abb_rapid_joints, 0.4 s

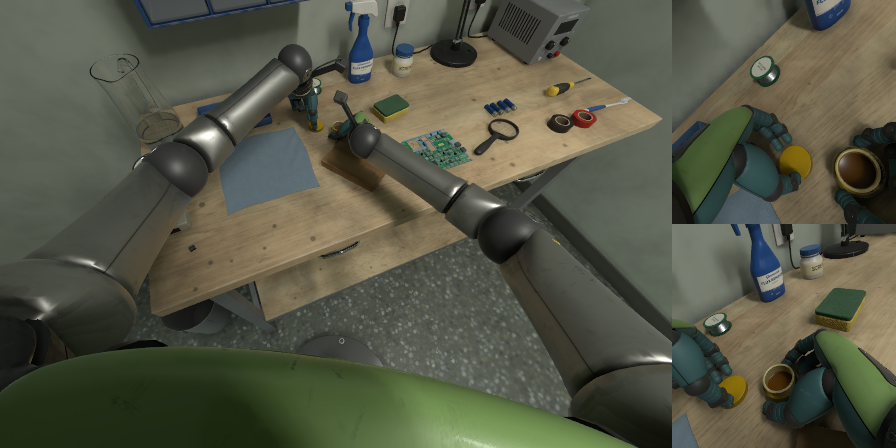R joints 57 6 -71 65 8 -47 120, 723 96 13, 37 64 -67, 87 -49 1, 33, tips 17 12 125, 16 75 125, 6 45 63, -10 43 56, -22 42 50. L joints 64 18 -54 55 36 -72 51, 743 178 18, -10 -14 -98, -93 -33 14, 37, tips 15 -20 124, 24 -73 125, 6 -70 125, -10 -43 56, -22 -42 51. Camera 115 10 534, 49 8 -87, 16 -99 0
T_ROB_R: MoveAbsJ [57.1,5.9,-71.3,64.5,8.0,-47.3,120.0], vmax, fine, tool0;
T_ROB_R: g_MoveTo 33.1;
T_ROB_R: Set_thumb [17.0,12.3,124.7];
T_ROB_R: Set_index [15.7,75.3,125.5];
T_ROB_R: Set_middle [6.2,45.4,63.0];
T_ROB_R: Set_ring [-10.3,43.2,55.5];
T_ROB_R: Set_little [-22.2,41.6,50.4];
T_ROB_L: MoveAbsJ [63.8,18.2,-53.9,54.9,36.2,-72.3,50.6], vmax, fine, tool0;
T_ROB_L: g_MoveTo 36.6;
T_ROB_L: Set_thumb [14.5,-20.1,124.2];
T_ROB_L: Set_index [23.9,-73.0,125.3];
T_ROB_L: Set_middle [5.9,-70.4,124.8];
T_ROB_L: Set_ring [-10.2,-43.1,56.1];
T_ROB_L: Set_little [-22.0,-41.8,51.0];

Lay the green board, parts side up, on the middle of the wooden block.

T_ROB_R: MoveAbsJ [56.8,9.2,-70.6,70.1,8.9,-49.8,119.2], vmax, fine, tool0;
T_ROB_R: g_MoveTo 45.4;
T_ROB_R: Set_thumb [14.8,5.7,124.7];
T_ROB_R: Set_index [14.7,87.4,125.6];
T_ROB_R: Set_middle [6.2,44.7,72.1];
T_ROB_R: Set_ring [-10.2,41.0,64.2];
T_ROB_R: Set_little [-21.4,40.2,55.6];
T_ROB_L: MoveAbsJ [66.1,20.4,-52.2,60.6,37.4,-78.7,50.9], vmax, fine, tool0;
T_ROB_L: g_MoveTo 61.0;
T_ROB_L: Set_thumb [14.5,-8.7,124.3];
T_ROB_L: Set_index [23.9,-84.0,125.3];
T_ROB_L: Set_middle [5.9,-84.4,124.8];
T_ROB_L: Set_ring [-10.1,-40.0,63.2];
T_ROB_L: Set_little [-20.9,-39.1,58.7];
